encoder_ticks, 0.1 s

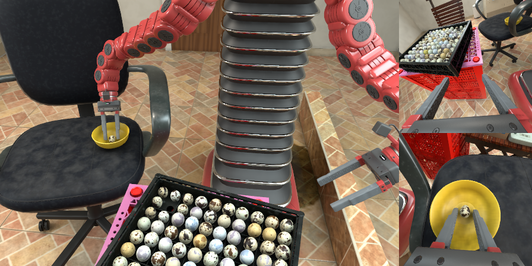R joints 66 13 21 3 -117 29 -134, 151 -563 548, 56 13 -82, 22 -98 0, 36. L joints 12 7 16 21 87 -34 88, 551 116 761, 18 -80 -57, -98 -8 -20, 80. Torso joints 611. Camera 1037 -119 1278, -79 -9 -61, -11 99 0
2802,2196,2284,2077,719,2373,522,36,2184,2132,2225,2286,3036,1664,3052,80,611

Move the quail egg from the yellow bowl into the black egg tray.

2797,2194,2287,2078,725,2374,524,36,2184,2132,2225,2286,3036,1664,3052,80,611
